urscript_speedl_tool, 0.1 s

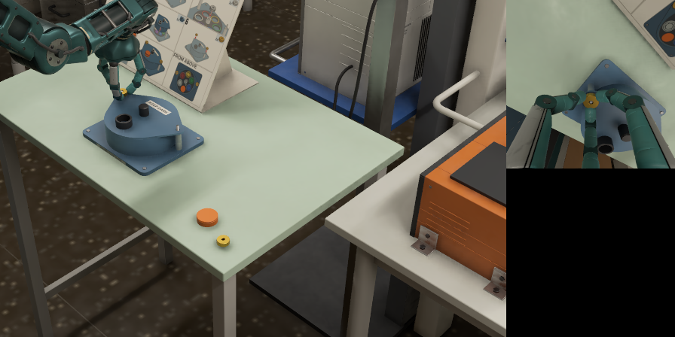R -283 1024 1607, 0 100 0, 81 0 -58, 19, tips 0 -17 151, 16 9 152, -16 9 152. Base. Camera 1979, 1 61 79, 100 -1 0

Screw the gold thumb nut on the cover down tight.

speedl(in_tool([0.000, 0.000, 0.000, 0.01, 0.01, 1.67]), a=5)
rq_move(250)
set_thumb([0.000, 0.015, -0.010])
set_index([0.000, 0.000, 0.000])
set_middle([0.013, -0.018, -0.016])
set_base([0.000, 0.000, 0.00])
